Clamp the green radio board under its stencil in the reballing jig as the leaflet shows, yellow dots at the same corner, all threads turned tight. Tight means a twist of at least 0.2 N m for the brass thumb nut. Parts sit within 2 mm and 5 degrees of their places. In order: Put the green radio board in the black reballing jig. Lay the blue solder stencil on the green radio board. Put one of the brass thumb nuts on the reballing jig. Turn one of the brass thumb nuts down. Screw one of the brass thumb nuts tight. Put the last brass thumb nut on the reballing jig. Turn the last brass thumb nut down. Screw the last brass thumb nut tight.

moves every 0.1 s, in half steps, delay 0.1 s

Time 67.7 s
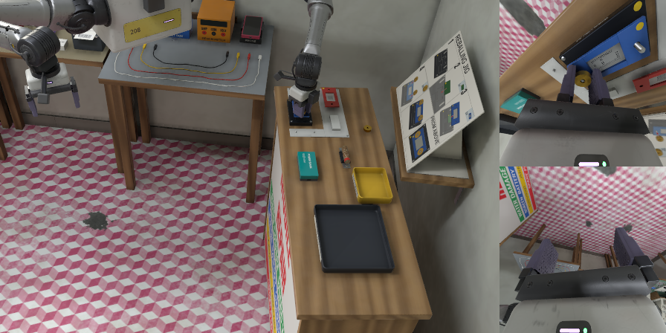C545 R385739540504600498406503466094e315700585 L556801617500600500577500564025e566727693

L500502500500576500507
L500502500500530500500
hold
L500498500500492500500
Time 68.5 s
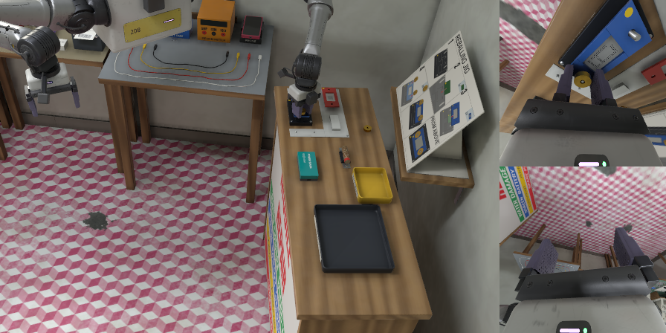C545 R385739540504600498406503466094e315700585 L556801617500600500578500563032e566727693

L500500500500376500500
L500502500500376500500e499494498
L500500500500378500500
L500498500500378500500
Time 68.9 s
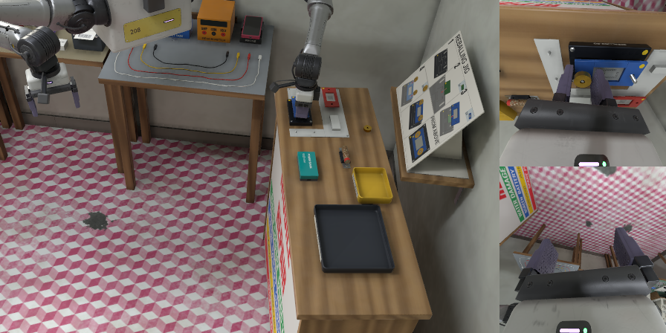C545 R385739540504600498406503466094e315700585 L556801617500600500491500600032e566726693

L500500500500378500500e499494498
L500500500500376500500
L500500500500376500500
L500500500500378500500
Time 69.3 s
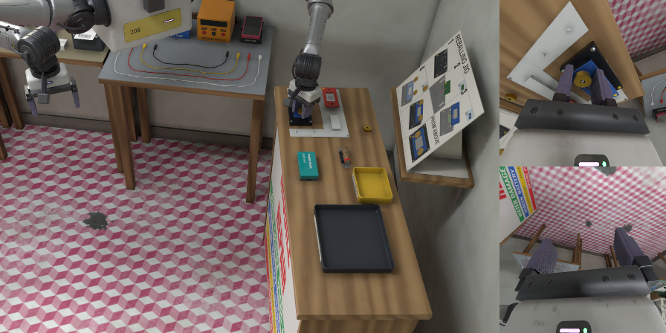C545 R385739540504600498406503466094e315700585 L556801617500600500418500557032e566725693

L500500500500378500500e499492498
L500500500500376500500
L500500500500376500500
L500502500500378500500
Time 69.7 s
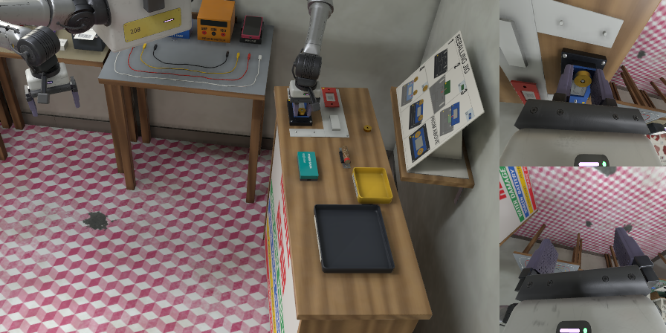C545 R385739540504600498406503466094e315700585 L556801617500600500401500484032e565724692

L500500500500378500500e498492496
L500500500502376499500
L500498500500378500500
L500498500500378500500e499494498
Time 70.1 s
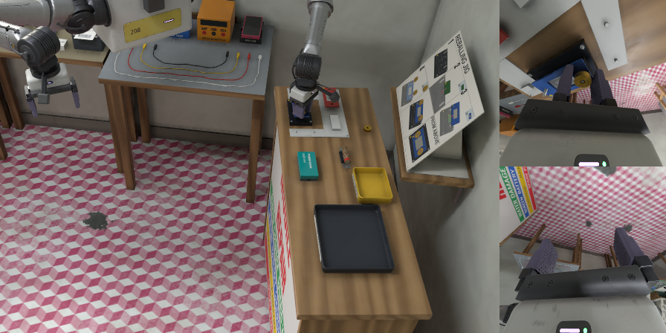C545 R385739540504600498406503466094e315700585 L556801617500600500458500409032e565723692

L500500500500378500500
L500500500500376500500
L500502500500376500500e498492496
L500500500500384500481
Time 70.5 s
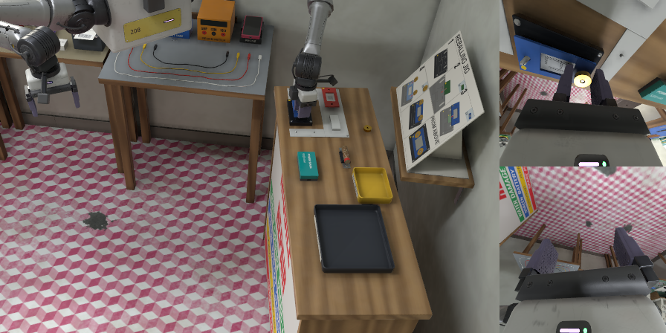C545 R385739540504600498406503466094e315700585 L556801617500600500543500410032e565722692

L500500500500426500500
hold
L500500500500496500500
hold
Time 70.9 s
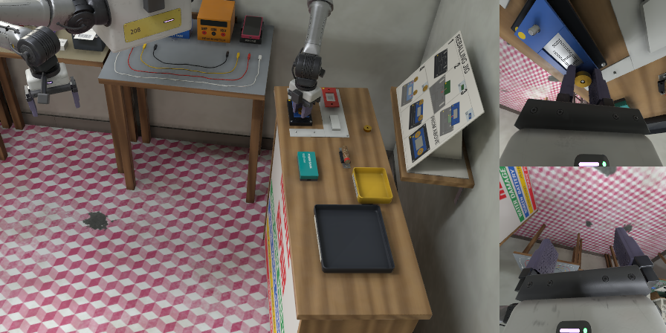C545 R385739540504600498406503466094e315700585 L556801617500600500570500428025e565721691

hold
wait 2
L500500500500548500500
L500500500500596500500
L500500500500622500500e501504502
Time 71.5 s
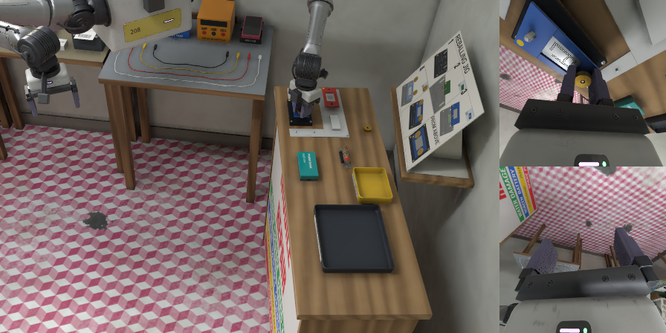C545 R385739540504600498406503466094e315700585 L556801617500600500543500410024e565722692

L500500500500624500500
L500500500500622500500
L500500500500622500500e501506502
L500500500500624500500
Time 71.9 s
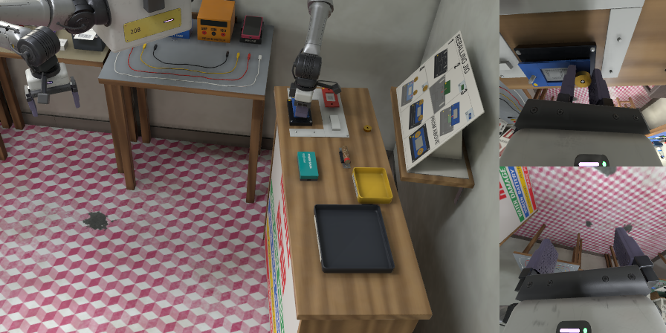C545 R385739540504600498406503466094e315700585 L556801617500600500469500405024e565723692

L500500500500624500500
L500500500500622500500e500500500
L500500500500622500500
L500500500500624500500
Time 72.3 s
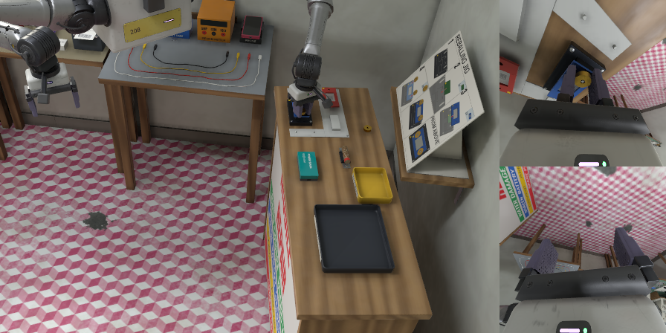C545 R385739540504600498406503466094e315700585 L556801617500600500407500463024e565724692

L500500500500624500500
L500500500500622500500e500500500
L500500500500622500500
L500500500500624500500
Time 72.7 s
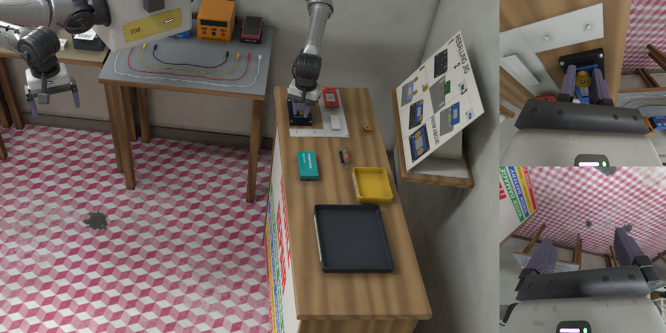C545 R385739540504600498406503466094e315700585 L556801617500600500412500547024e565725693

L500500500500624500500
L500500500500622500500e500500500
L500500500500622500500
L500500500500624500500
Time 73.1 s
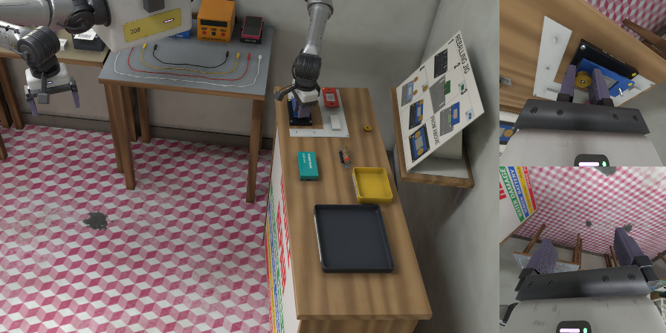C545 R385739540504600498406503466094e315700585 L556801617500600500479500598024e566726693

L500500500500624500500
L500500500500622500500e500500500
L500500500500622500500
L500500500500624500500
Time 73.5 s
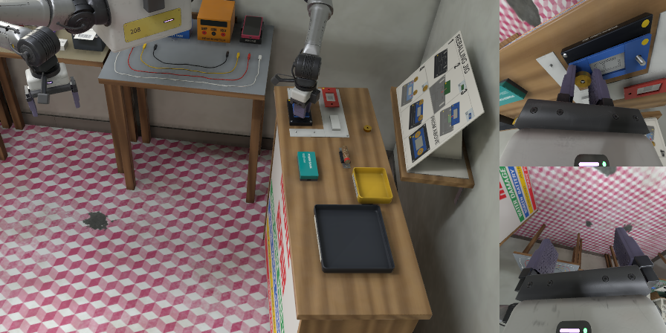C545 R385739540504600498406503466094e315700585 L556801617500600500561500579024e566727693

L500500500500616500510
L500500500500576500507
hold
hold
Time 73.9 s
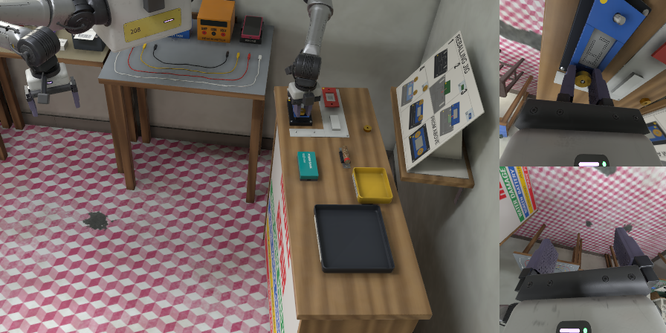C545 R385739540504600498406503466094e315700585 L556801617500600500597500524030e566728694

hold
hold
L500500500500492500500
L500500500500452500500e499492498
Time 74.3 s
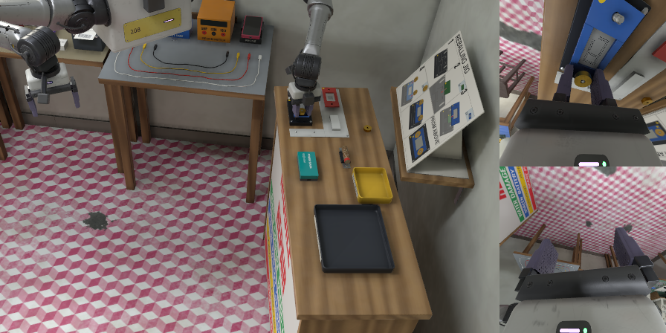C545 R385739540504600498406503466094e315700585 L556801617500600500597500525031e566728694

L500500500500408500500
L500500500500382500500
L500500500500378500500e499496498
L500500500500378500500
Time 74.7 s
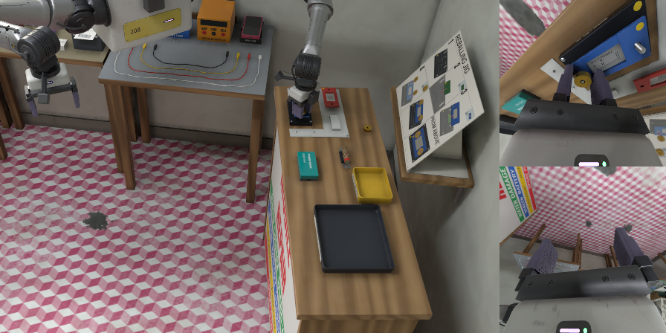C545 R385739540504600498406503466094e315700585 L556801617500600500563500578031e566727693

L500498500500376500500
L500500500500376500500e499492498
L500502500500378500500
L499500498500378500500
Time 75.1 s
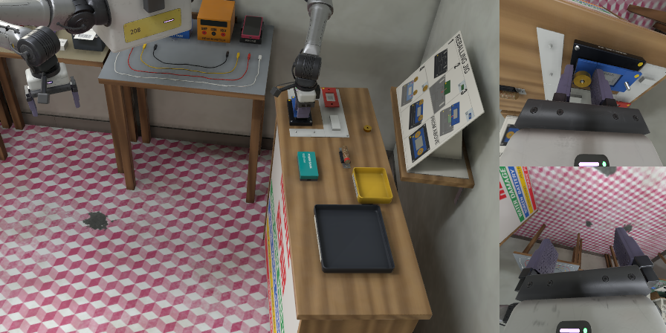C545 R385739540504600498406503466094e315700585 L556801617500600501470500595031e566725693

L500500500500376500500
L500500500500376500500e499494498
L501500502499378498500
L500498500499378498500
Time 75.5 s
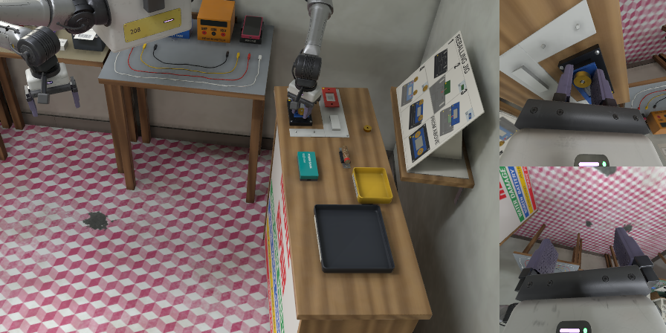C545 R385739540504600498406503466094e315700585 L556801617500600500408500538031e565725692

L500500500500376500500e499496498
L500500500500376500500
L500500500500378500500
L500500500500378500500e499494498
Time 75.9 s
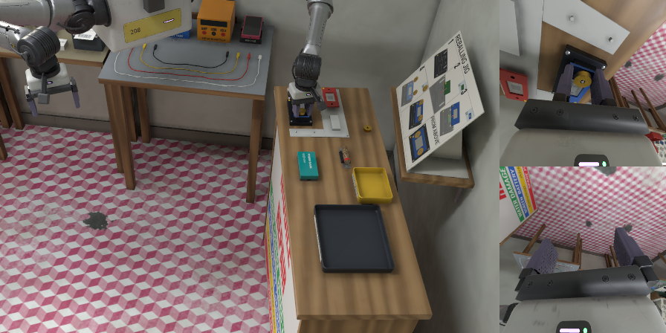C545 R385739540504600498406503466094e315700585 L556801617500600500407500463031e565724692

L500500500500378500500
L500500500500376500500
L500500500500376500500e498492496
L500500500500378500500
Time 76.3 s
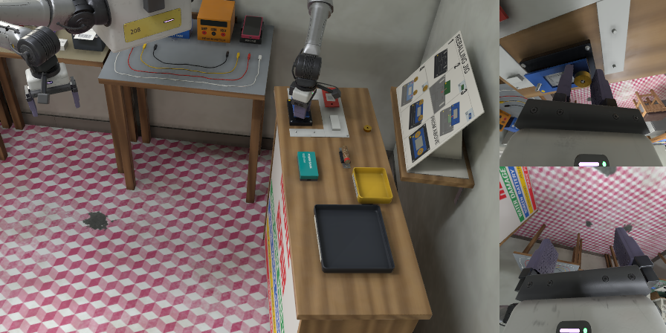C545 R385739540504600498406503466094e315700585 L556801617500600500468500405031e565724692

L500498500500378500500
L500500500500378500500
L500500500500386500481e498490496
L500502500502426499500
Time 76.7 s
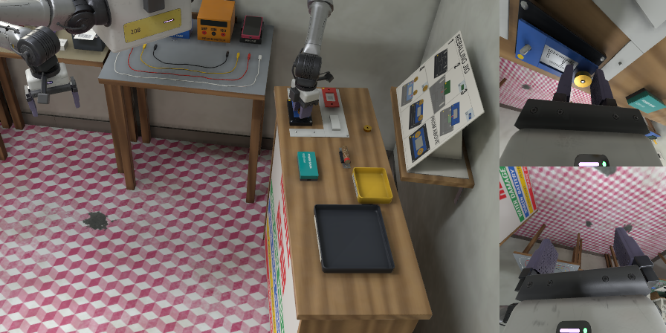C545 R385739540504600498406503466094e315700585 L556801617500600500559500419031e565722692

L500500500500470500500
L500500500500494500500
hold
hold
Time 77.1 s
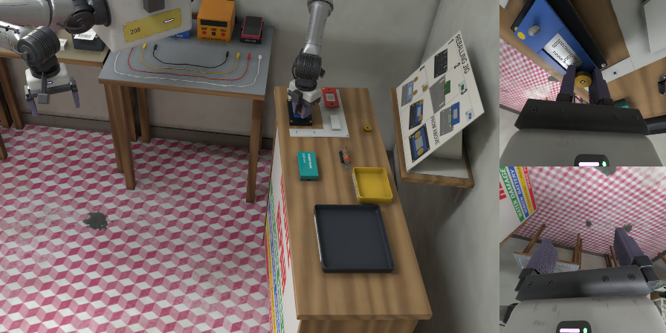C545 R385739540504600498406503466094e315700585 L556801617500600500570500428025e565721691

L500500500500508500500
L500500500500550500500
L500500500500594500500
L500500500500618500500
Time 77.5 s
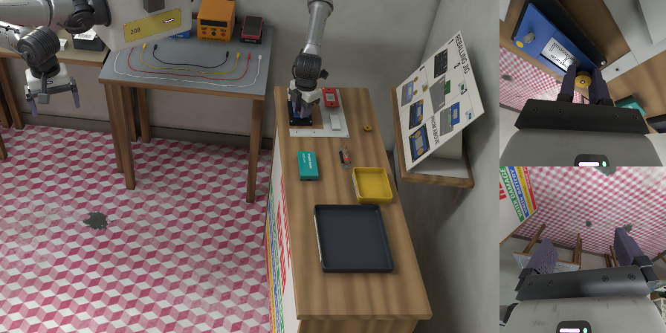C545 R385739540504600498406503466094e315700585 L556801617500600500552500415024e565722691

L500500500500622500500e501504502
L500500500500624500500
L500500500500624500500
L500500500500624500500e501506502
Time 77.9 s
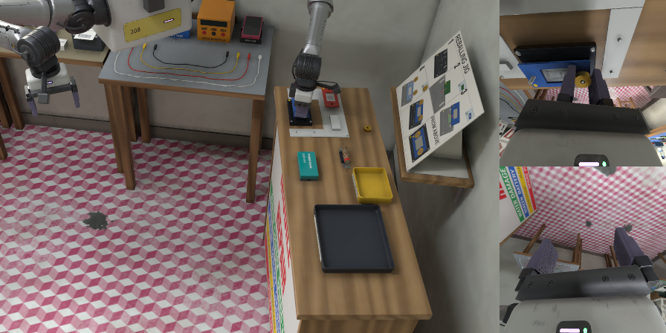C545 R385739540504600498406503466094e315700585 L556801617500600500469500405024e565723692

L500500500500624500500
L500500500500622500500
L500500500500622500500e500500500
L500500500500624500500
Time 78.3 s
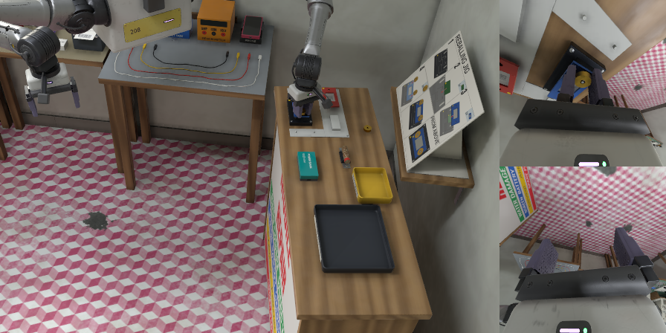C545 R385739540504600498406503466094e315700585 L556801617500600500407500463024e565725692

L500500500500624500500
L500500500500624500500
L500500500500622500500e500502500
L500500500500624500500
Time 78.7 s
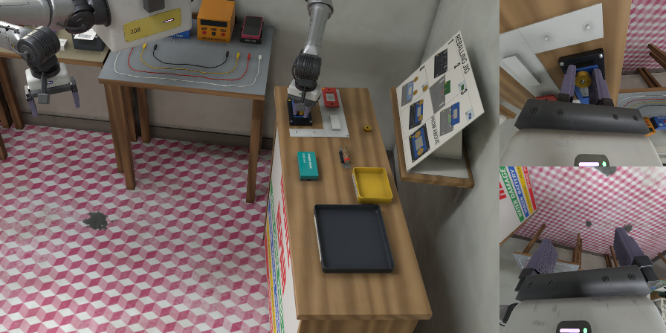C545 R385739540504600498406503466094e315700585 L556801617500600500418500557024e566725693

L500500500500624500500
L500500500500624500500e500500500
L500500500500622500500
L500500500500624500500
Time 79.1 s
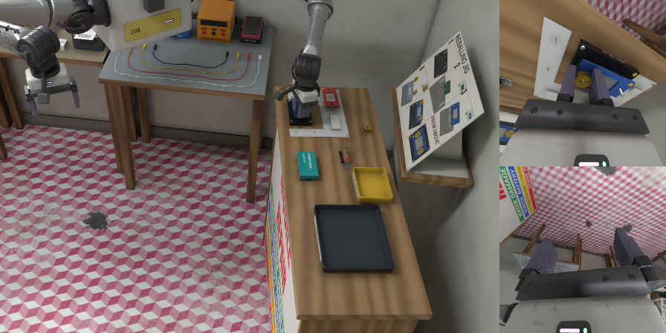C545 R385739540504600498406503466094e315700585 L556801617500600500491500600024e566726693

L500500500500624500500
L500500500500622500500e500500500
L500500500500616500500
L500500500500576500500
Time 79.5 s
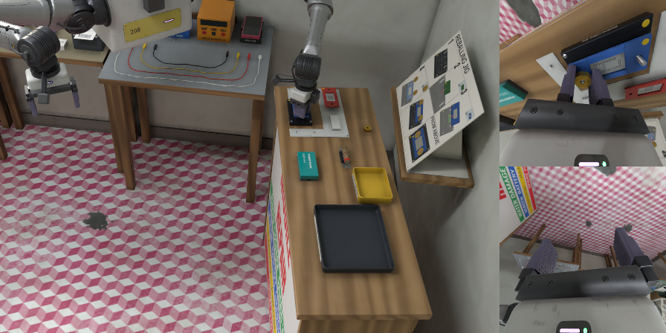C545 R385739540504600498406503466094e315700585 L556801617500600500569500572024e566726693

L500500500500532500500
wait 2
L500500500500502500510
L500500500500502500509
hold
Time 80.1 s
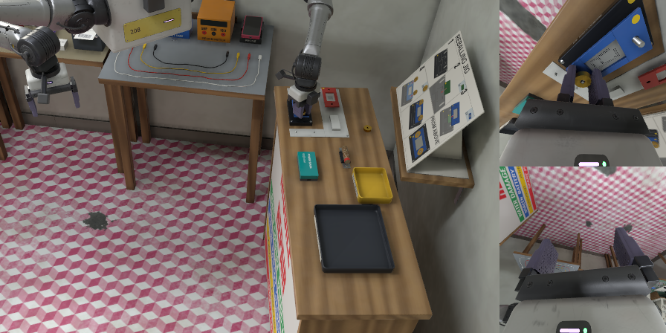C545 R385739540504600498406503466094e315700585 L556801617500600500578500563024e566727693

hold
hold
hold
hold
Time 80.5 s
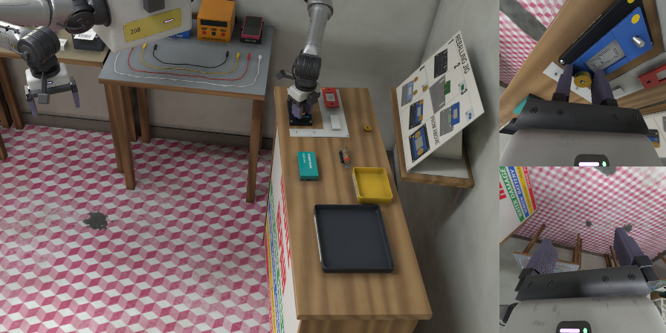C545 R385739540504600498406503466094e315700585 L556801617500600500578500562033e566727693

hold
L500488500
L502474499500498500503
L508464498500492500500
L517466498500480500500
L542474494500454500500
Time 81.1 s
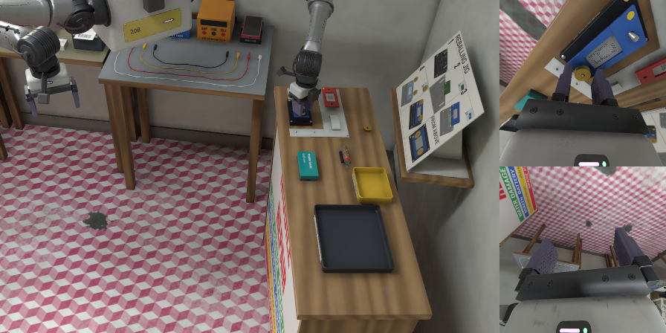C545 R385739540504600498406503466094e315700585 L557796617500600500576500565036e566724694

L568484491500426500500
L587490488500406500500e497494490
L595490486500394500500
L598492484500390500500
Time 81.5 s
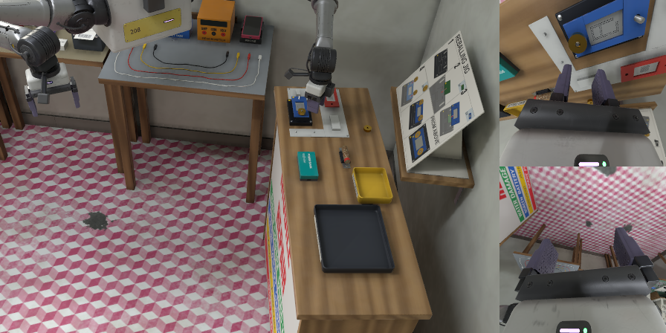C545 R385739540504600498406503466094e315700585 L569793615500600500540500592036e566724694

L597498487500390500500
L597502487500390500500
L599504486501390497500
L598510484501390497500
